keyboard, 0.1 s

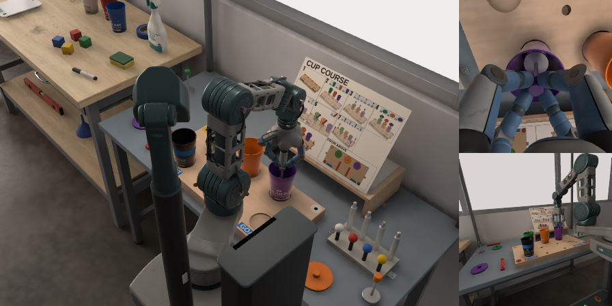R 170 1081 1129, 0 100 0, 17 1 98, 16, tips 0 -17 157, 17 0 156, 0 18 156, -18 0 156. Base. Camera 1226, 0 68 74, 100 0 0

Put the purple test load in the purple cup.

> f7 x15 middle 0 -1 0
